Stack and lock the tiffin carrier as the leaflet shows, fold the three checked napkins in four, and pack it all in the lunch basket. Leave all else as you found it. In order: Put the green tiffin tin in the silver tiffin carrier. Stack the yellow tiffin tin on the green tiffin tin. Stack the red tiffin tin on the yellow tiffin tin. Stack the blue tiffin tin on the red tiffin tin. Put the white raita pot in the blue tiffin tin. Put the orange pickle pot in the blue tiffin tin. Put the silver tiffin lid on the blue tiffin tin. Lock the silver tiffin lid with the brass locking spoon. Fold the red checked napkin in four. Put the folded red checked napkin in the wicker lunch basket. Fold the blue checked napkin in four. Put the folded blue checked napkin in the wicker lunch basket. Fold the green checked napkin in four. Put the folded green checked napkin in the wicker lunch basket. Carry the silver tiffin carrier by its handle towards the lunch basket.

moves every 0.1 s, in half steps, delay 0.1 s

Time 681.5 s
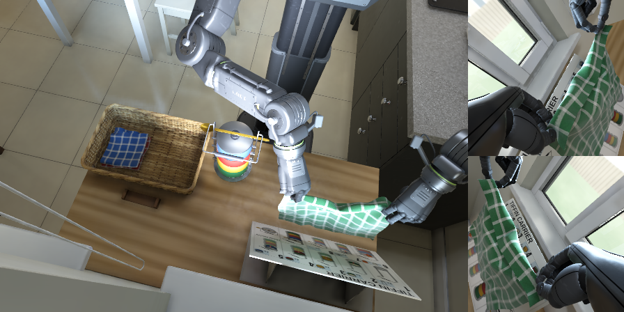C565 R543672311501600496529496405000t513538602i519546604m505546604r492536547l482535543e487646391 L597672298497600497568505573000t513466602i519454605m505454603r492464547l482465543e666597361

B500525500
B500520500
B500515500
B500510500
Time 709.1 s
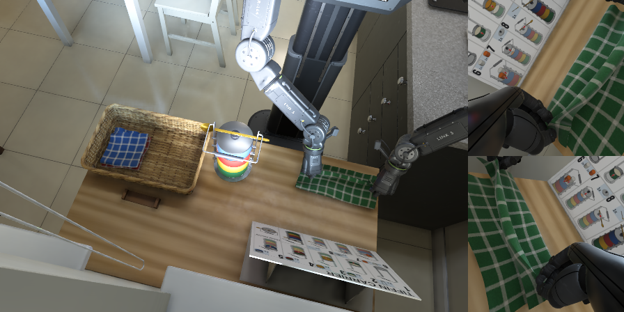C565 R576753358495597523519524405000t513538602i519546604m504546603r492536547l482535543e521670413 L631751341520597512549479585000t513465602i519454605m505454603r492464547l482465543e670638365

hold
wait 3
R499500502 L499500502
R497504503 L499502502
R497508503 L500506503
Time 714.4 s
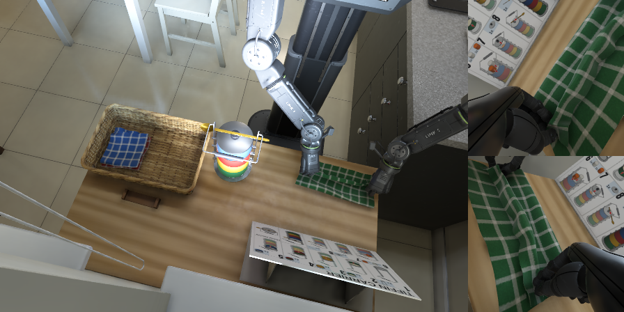C565 R578763362496598517521518404000t513536606i521541605m506542606r492534555l482532550e526671416 L633762344518598506549486586000t513465602i519454605m505454603r492464547l482465543e669649372

Rr500500497l501500498
Rl501501498
Rr500500498
Rr500500498l500500498
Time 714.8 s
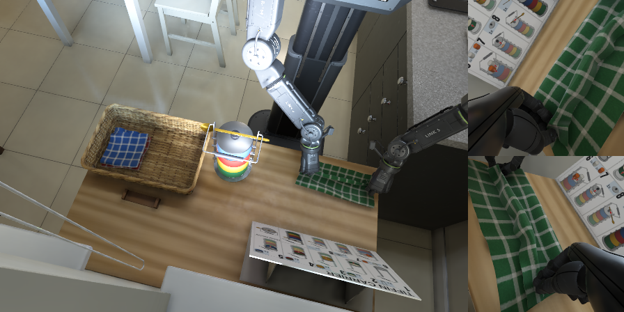C565 R578763362496598517521518404000t513538605i521541605m506541606r492534551l483533546e526671416 L633762345518598506549486586000t513465602i519454605m505454603r492464547l482465543e669649373

Rr500500498l500500498
Rr500500498
Rr500500498l500500498
Rl500501498
Rr499501498
hold
Rl500501500
Rr500501499l500501500
hold
Rr500501499
Rr500501500
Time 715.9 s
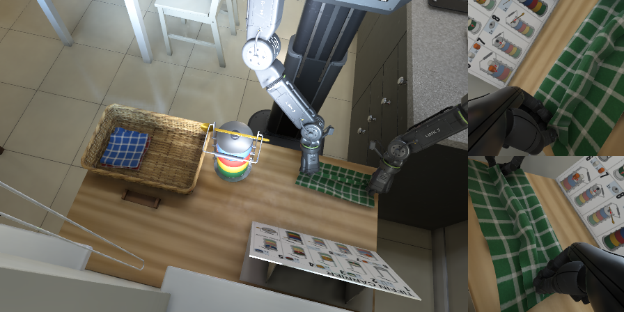C565 R578763362496598517521518404000t513538605i521541605m506541606r492536547l482535543e526671416 L633762345518598506549486586000t513465602i519454605m505454603r492464547l482465543e669649373

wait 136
L499498504496496502500
L500500506493492502500
L504500508487486502500
L504502511483482504500
L504502511481478507500
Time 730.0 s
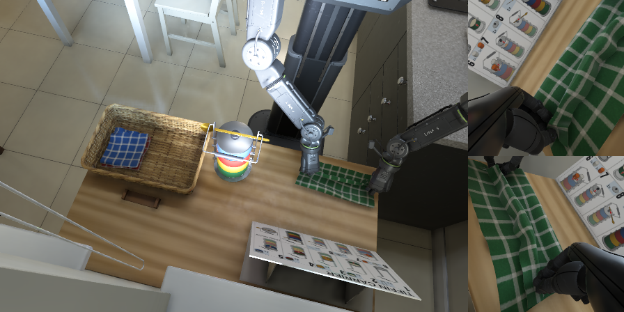C565 R578763362496598517521518404000t513538605i521541605m506541606r492536547l482535543e526671416 L633762345516599504546489588000t513465602i519454605m505454603r492464547l482465543e670650374

L504502511481478507500
L502500510482480506500
L501500508486486504500
L500502506490492502500
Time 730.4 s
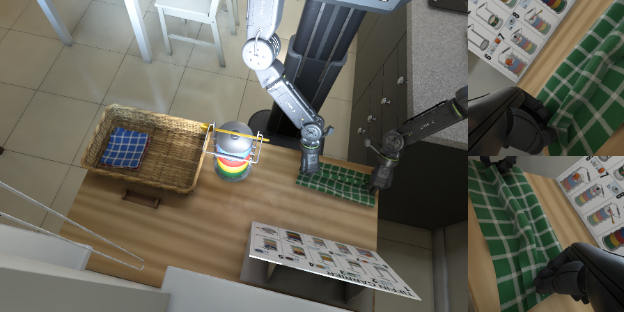C565 R578763362496598517521518404000t513538605i521541605m506541606r492536547l482535543e526671416 L634763346513599495534501594000t513465602i519454605m505454603r492464547l482465543e671653380

hold
L499504504
hold
L499502504t500498500i500501499m501500500r500501501l500500501
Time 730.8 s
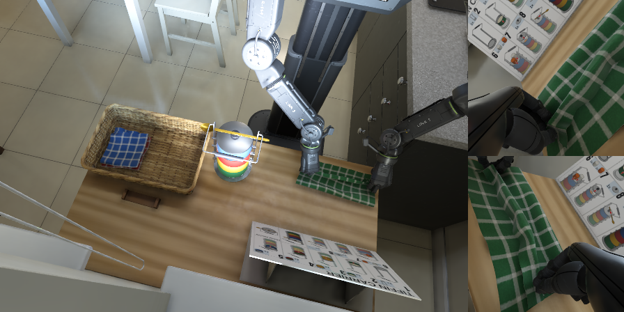C565 R578763362496598517521518404000t513538605i521541605m506541606r492536547l482535543e526671416 L634763347512599491531505595000t513465602i519454605m505454603r492464547l482465543e670655382

L500500506t500504501i500497500m501496501r500501503l501502502
Lt500508502i500494501m501493502r500503506l500501504
L501498508r500501507l500501503
Lt500508501i500494501m500495501
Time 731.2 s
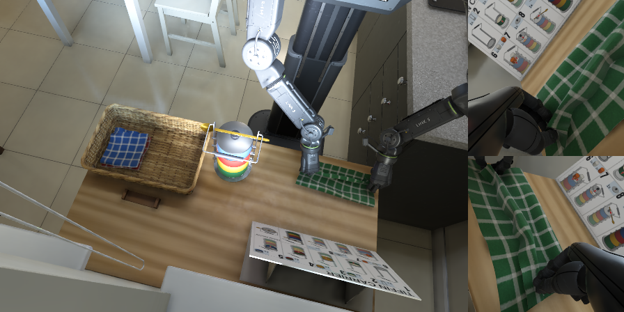C565 R578763362496598517521518404000t513538605i521541605m506541606r492536547l482535543e526671416 L634763347512599491531505595005t513469603i520451605m505451604r492466550l482467545e670655382

L500500506t500504500m500498500l500500501
L500500506t500504500i501493500m500496500l500500501
L500500506t500502500i501495500m500498500l500500501
L502500507t500505500i501492500m500496500l500500501
